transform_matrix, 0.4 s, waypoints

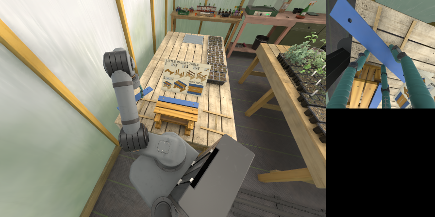R 535 -146 187, 2 -1 -100, 100 -1 2, 71. Base. Camera -9 117 834, 41 -42 -81, -72 -70 0
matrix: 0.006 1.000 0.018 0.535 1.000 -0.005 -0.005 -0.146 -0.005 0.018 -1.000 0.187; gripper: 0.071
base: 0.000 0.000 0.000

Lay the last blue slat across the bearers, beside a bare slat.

matrix: 0.388 0.922 0.003 0.389 0.922 -0.388 -0.005 -0.169 -0.004 0.005 -1.000 0.217; gripper: 0.061
